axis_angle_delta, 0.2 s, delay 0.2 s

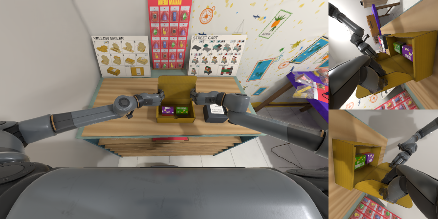R 528 -177 179, 87 25 -44, -28 96 -2, 0, tips 17 41 121, 24 55 125, 6 53 124, -13 56 119. L 521 37 180, 88 -22 -42, 24 97 0, 0, tips 17 -40 122, 24 -54 125, 6 -53 124, -13 -52 120. Base. Head 0 58. Camera 118 0 667, 53 0 -85, 0 -100 0

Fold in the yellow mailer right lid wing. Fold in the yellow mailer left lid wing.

right position: -3.7 1.1 -3.0; rotation: 0.08 -0.91 -0.40 12.7; thumb: 0.4 2.6 -1.3; index: -0.2 -2.1 -1.1; middle: 0.0 -0.7 -0.4; ring: 0.0 0.0 0.1
left position: -3.4 -0.8 -2.8; rotation: -0.05 -0.92 0.38 12.7; thumb: 0.5 -2.9 -1.5; index: -0.2 2.2 -1.2; middle: 0.0 0.9 -0.5; ring: 0.0 0.3 -0.2
base: 0.0 0.0 0.0
